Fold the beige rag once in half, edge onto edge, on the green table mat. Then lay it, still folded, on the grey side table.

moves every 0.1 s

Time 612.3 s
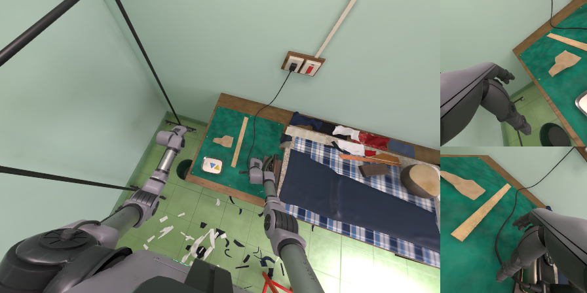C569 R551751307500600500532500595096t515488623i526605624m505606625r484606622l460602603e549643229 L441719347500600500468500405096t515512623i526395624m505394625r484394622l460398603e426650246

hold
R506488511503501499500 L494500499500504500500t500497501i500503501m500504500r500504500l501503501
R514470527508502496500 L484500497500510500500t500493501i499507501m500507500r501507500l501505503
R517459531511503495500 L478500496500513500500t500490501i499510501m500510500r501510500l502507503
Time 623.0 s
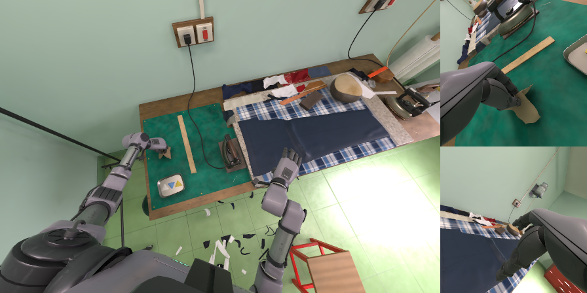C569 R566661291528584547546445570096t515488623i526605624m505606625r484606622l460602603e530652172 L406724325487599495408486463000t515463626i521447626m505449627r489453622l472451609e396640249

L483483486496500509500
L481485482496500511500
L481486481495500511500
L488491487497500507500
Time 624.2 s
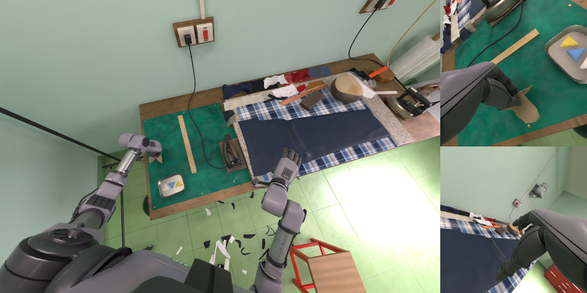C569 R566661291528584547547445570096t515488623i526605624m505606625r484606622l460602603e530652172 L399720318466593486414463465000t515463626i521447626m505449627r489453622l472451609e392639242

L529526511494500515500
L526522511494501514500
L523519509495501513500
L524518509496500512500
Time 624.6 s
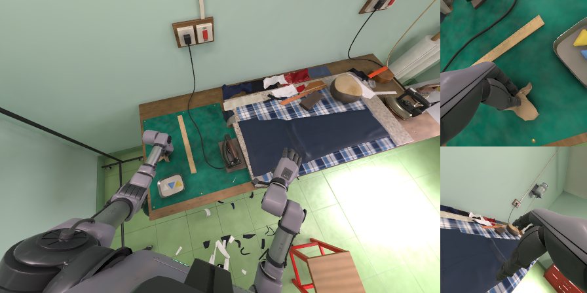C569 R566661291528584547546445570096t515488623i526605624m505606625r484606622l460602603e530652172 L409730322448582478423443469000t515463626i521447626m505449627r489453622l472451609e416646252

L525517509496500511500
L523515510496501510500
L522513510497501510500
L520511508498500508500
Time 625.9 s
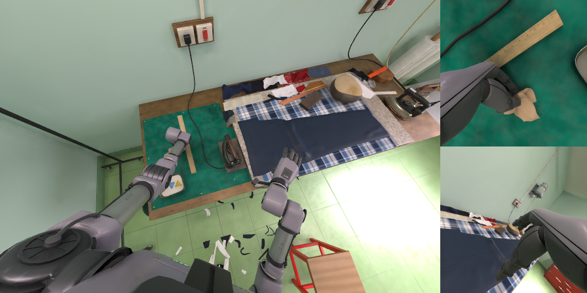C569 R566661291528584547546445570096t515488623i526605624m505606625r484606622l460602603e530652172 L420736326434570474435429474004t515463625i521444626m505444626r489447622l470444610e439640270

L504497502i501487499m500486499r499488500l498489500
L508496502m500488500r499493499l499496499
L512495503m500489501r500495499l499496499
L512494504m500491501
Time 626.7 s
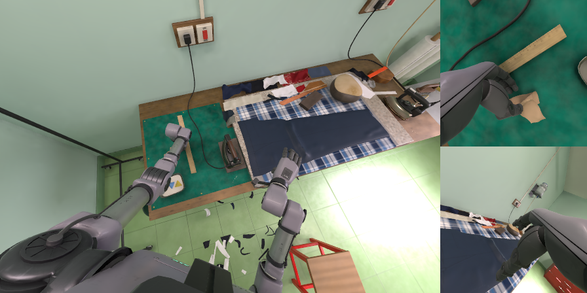C569 R566661291528584547546445570096t515488623i526605624m505606625r484606622l460602603e530652172 L425730330439576476430435472031t515476624i522431625m505429625r487430622l467430610e438641267

L488487509506500485500
L483485509507500483500m500501500
L483486508506500484500
L490493505503500491500
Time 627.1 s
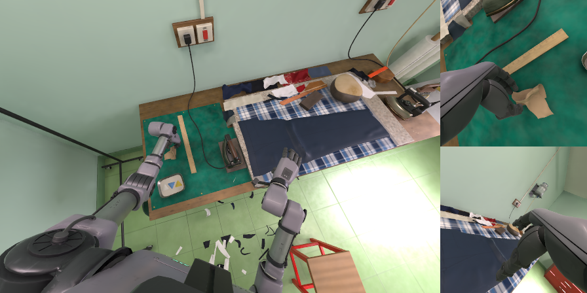C569 R566661291528584547546445570096t515488623i526605624m505606625r484606622l460602603e531652172 L419724334458589484417455467030t515476624i522431625m505430625r487430622l467430610e423643262

hold
hold
hold
hold
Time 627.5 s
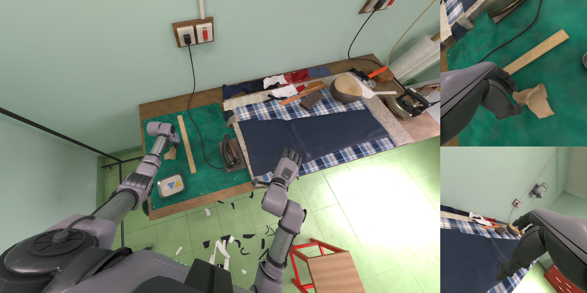C569 R566661291528584547546445570096t515488623i526605624m505606625r484606622l460602603e530652172 L419724334459590484417456467030t515476624i522431625m505430625r487430622l467430610e421643262

L499502494503500492500t500501500i500499500m500499500r500499500l500499500
L499504487506501484500t500505500i500495500m500495500r500495500l499495500
L496506484506502483500
L498507487506502483500
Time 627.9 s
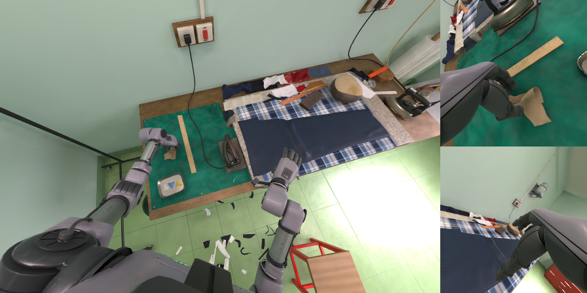C569 R566661291528584547546446570096t515488623i526605624m505606625r484606622l460602603e530652172 L419726330475596490410473466038t515479624i523427625m505427625r487426622l466426610e412644255

L500507491506501485500
L499508491505501488500
L498509493503501491500
L499509496502501493500
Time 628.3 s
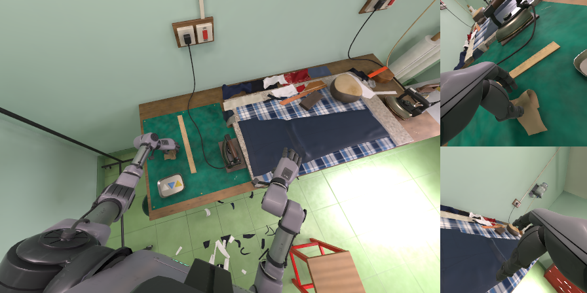C569 R566661291528584547546445570096t515488623i526605624m505606625r484606622l460602603e530652172 L419730327494600498406494467040t514481624i523426625m505425625r487425622l466425610e405643252

L499509499502500495500
L499510499502500496500
L500511500
L500511500500500499500
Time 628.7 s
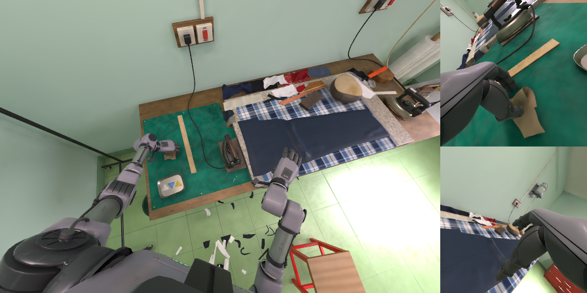C569 R566661291528584547546445570096t515488623i526605624m505606625r484606622l460602603e530652172 L419735327499600500406499467040t514481624i523426625m505425625r487425622l466425610e406642255

L500507500500500499500
hold
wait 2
Lt501497500i500501500m500502500r500502500l500501500
Lt501493500i500505500m500505500r500505500l501504500
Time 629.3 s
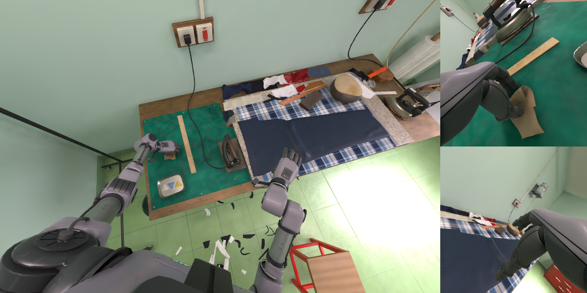C569 R566661291528584547546445570096t515488623i526605624m505606625r484606622l460602603e530652172 L419736327500600500406500467039t515480624i523426625m505426625r487426622l466425610e407642257

hold
Lt500495500i500505500m500505500r500505500l501504500
Lt500496500i500505500m500505500r500505500l501505500
Lt500496500i500505500m500505500r500505500
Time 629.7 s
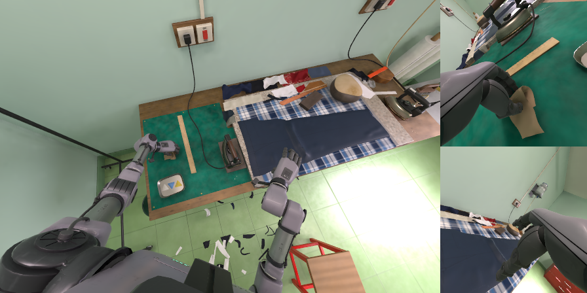C569 R566661291528584547546445570096t515488623i526605624m505606625r484606622l460602603e530652172 L419736327500600500406500467026t515473624i522432625m505432625r487432622l467430610e407642257

Lt500496500i500505500m500505500r500505500l501505500
Lt500496500i500505500m500505500r500505500l501506500
Lt500496500i500505500m500505500r500505500l501506500
Lt500496500i500505500m500505500r500505500l501506500
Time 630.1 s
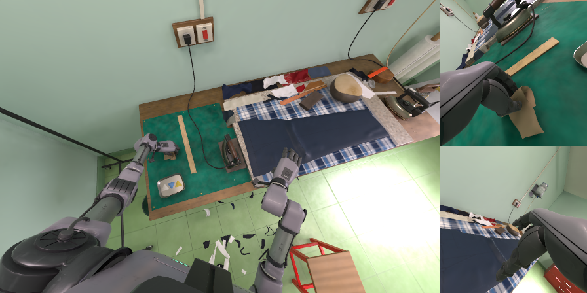C569 R566661291528584547546445570096t515488623i526605624m505606625r484606622l460602603e530652172 L419736327500600500406500467015t515468624i522438625m505439625r488438622l469437610e407642257

Lt500496500i500505500m500505500r500505500l501506500
Lt499496500i500505500m500505500r500505500l501506500
Lt499495500i500505500m500505500r500505500l501506500
Lt500495500i499505500m500505500r500505500l501506500
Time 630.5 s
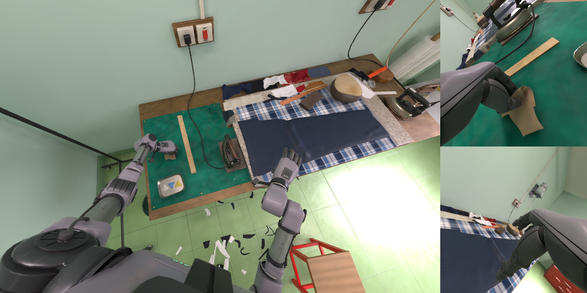C569 R566661291528584547546445570096t515488623i526605624m505606625r484606622l460602603e530652172 L419736327500600500406500467004t515463625i521444626m505445625r488445622l470444610e407642257

Lt500495500i499506500m500505500r500505500l501506500
Lt500495500i499506500m500505500r500505500l501506499
Lt500493499i499507498m500506499r500506500
Lt501494499i500504499m500502499
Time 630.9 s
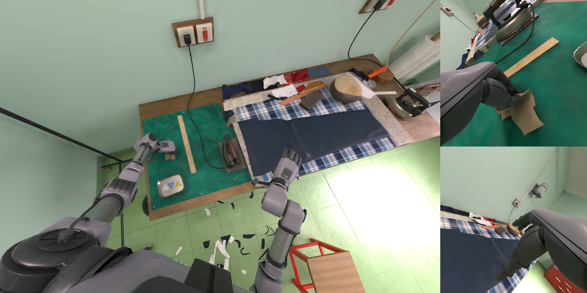C569 R566661291528584547546445570096t515488623i526605624m505606625r484606622l460602603e530652172 L419736327500600500406500467000t514462626i521448626m505448627r489451622l472451609e407642257

Lt501491497i499506498m500503498
hold
L501500500t501491497m500504498
L502500500499500503500
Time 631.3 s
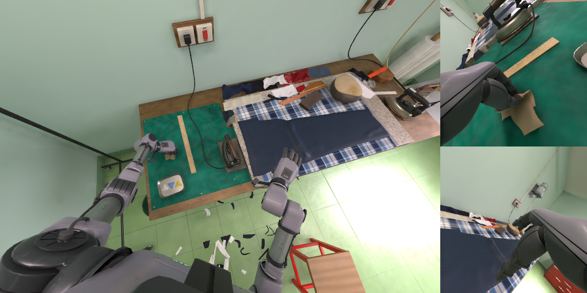C569 R566661291528584547546445570096t515488623i526605624m505606625r484606622l460602603e530652172 L419736327500600500406500467000t514462626i521448626m505448626r489453622l472452609e407642257

L503499501497500507500
L506499502495500512500
L507498503494500516500
L508498503494500518500
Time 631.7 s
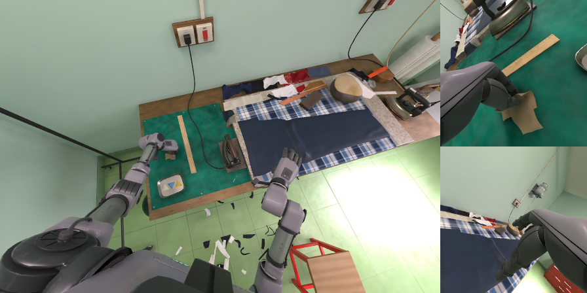C569 R566661291528584547546445570096t515488623i526605624m505606625r484606622l460602603e530652172 L421736327484598493407482467000t514462625i521448626m505448626r489453622l472452609e413644256

L508499503495500518500
L507500503495500516500
L506501502495500515500
L506501503495500514500
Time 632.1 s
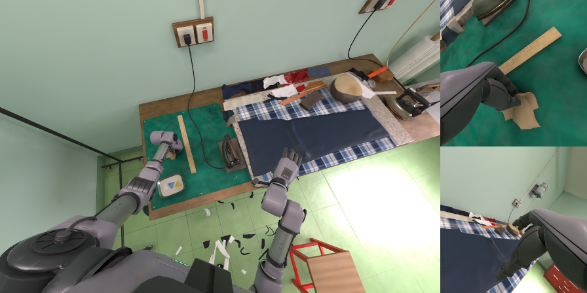C569 R566661291528584547546445570096t515488623i526605624m505606625r484606622l460602603e530652172 L423735328460591486415458469000t514462625i521448626m505448626r489453622l472452609e424645259

L507502502495500514500
L507503502495500514500
L507503502495501514500
L507503503495501514500
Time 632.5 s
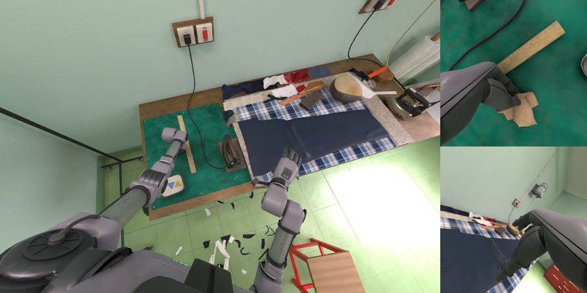C569 R566661291528584547546445570096t515488623i526605624m505606625r484606622l460602603e530652172 L425736328442579479426439474000t514462625i521448626m505448626r489453622l472452609e436642267

L506503503496500512500
L504502501498500508500
hold
hold
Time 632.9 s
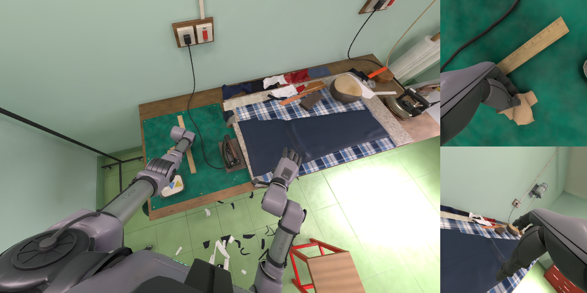C569 R566661291528584547546445570096t515488623i526605624m505606625r484606622l460602603e530652172 L426736329433570476434429476000t514462625i521448626m505448626r489453622l472452609e444636275

hold
hold
L500499500t501492498i500505499m500503499r500498500l500499501
L501499501t501499499i500497500m500496499r499493500l498492501
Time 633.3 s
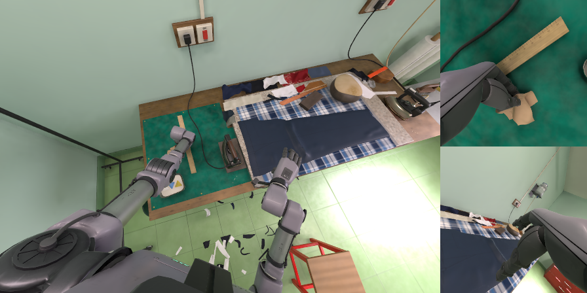C569 R566661291528584547546445570096t515488623i526605624m505606625r484606622l460602603e530652172 L426736329433571477434429476000t514462625i521448626m505448626r489453622l472452609e443636274

L502498501t501508499i501488500m500491499r498483501l496481502
L504497501t501512499i501486499m500485499r498481501l496482500
L507496501t500513500i501485500m500489500r499488500l498489499
L510495503t500508500i501490499m500492500r499492499l499496499
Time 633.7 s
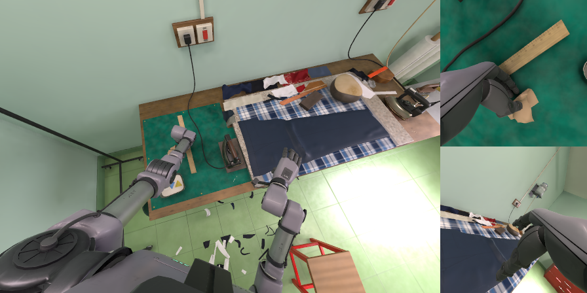C569 R566661291528584547546445570096t515488623i526605624m505606625r484606622l460602603e530652172 L428735330433571477434429476022t515473625i522436626m505437625r488435622l468433610e444637273

L511494504t500503500m500492501l499496499
L509492504m500495500
L503491504500500497500m500498500
L498490505501500494500m500501500
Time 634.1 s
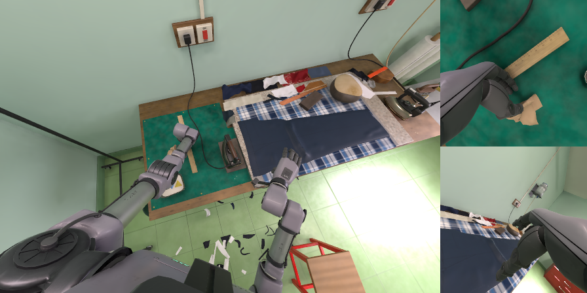C569 R566661291528584547546445570096t515488623i526605624m505606625r484606622l460602603e530652172 L432732331434572477432430476031t515476625i523430625m505430625r487431622l467430609e444638272

L492488507503500491500
L489487508505500487500
L484486510506500483500
L482486511506500482500
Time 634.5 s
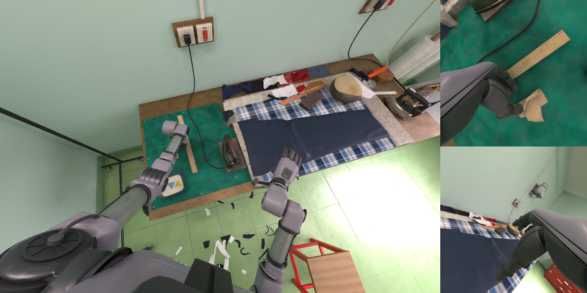C569 R566661291528584547546445570096t515488623i526605624m505606625r484606622l460602603e530652172 L428727335449584482421446472030t515476625i523430625m505431625r487431622l467429609e433642266

L488490508504500488500
hold
L502501500500499499500
L500500500
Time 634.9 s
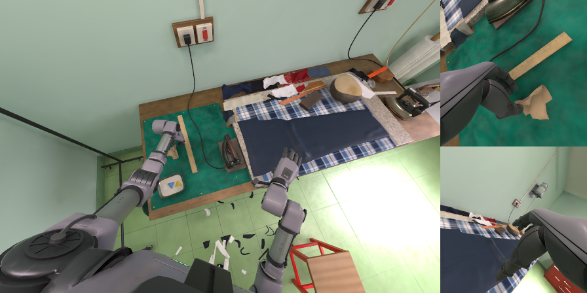C569 R566661291528584547546445570096t515488623i526605624m505606625r484606622l460602603e530652172 L425724337458590485415456471030t515476625i523430625m505431625r487431622l467429609e427642265

hold
L498500498
L491501489500501499500
L483502481500502498500
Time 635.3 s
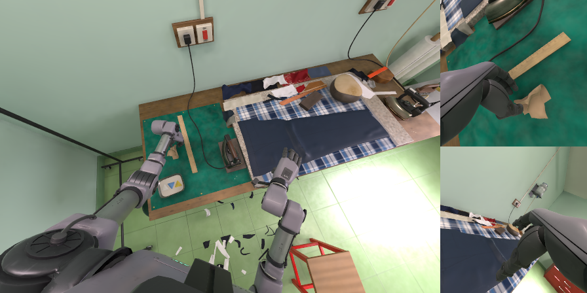C569 R566661291528584547546445570096t515488623i526605624m505606625r484606622l460602603e530652172 L424724336459590486415457470030t515476625i523430625m505431625r487431622l467429609e424643263

L480504477500503498500
L483504481
L486505486500502499500
L489507490499501498500
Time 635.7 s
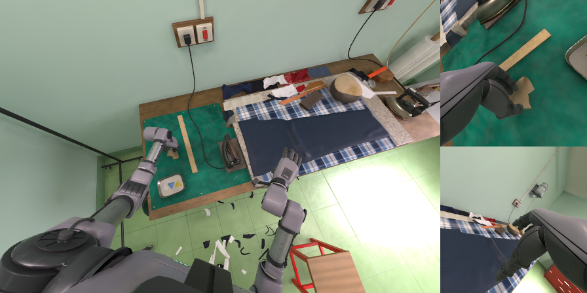C569 R566661291528584547546445570096t515488623i526605624m505606625r484606622l460602603e530652172 L417726328460591487413458473030t515476625i523430625m505431625r487431622l467429609e416645255

L492510494499501498500
L494513496499501498500
L496514498
L497514499
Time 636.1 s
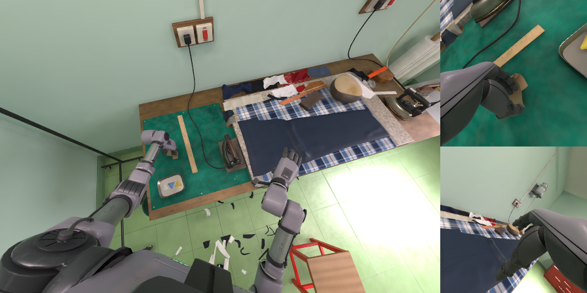C569 R566661291528584547546445570096t515488623i526605624m505606625r484606622l460602603e530652172 L413732325463592486412460475030t515476625i523430625m505431625r487431622l467429609e415644256

L499511500500501499500
L501508500
L501505500500500500500
L501504500
